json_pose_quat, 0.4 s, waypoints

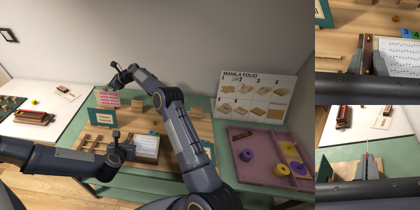R 785 -34 172, 43 74 -53, 84 -53 -7, 2. L 443 -60 85, 67 -42 -62, -53 -85 0, 22. Base. Camera 48 -33 713, 64 -29 -71, -41 -91 0
{"right": {"position": [0.785, -0.034, 0.172], "rotation": [0.260, -0.773, -0.407, -0.412], "gripper": 0.002}, "left": {"position": [0.443, -0.060, 0.085], "rotation": [0.121, 0.864, -0.247, 0.421], "gripper": 0.022}, "base": [0.000, 0.000, 0.000]}

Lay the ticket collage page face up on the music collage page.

{"right": {"position": [0.777, -0.037, 0.203], "rotation": [0.260, -0.773, -0.411, -0.409], "gripper": 0.000}, "left": {"position": [0.458, -0.036, 0.107], "rotation": [0.125, 0.862, -0.253, 0.421], "gripper": 0.029}}
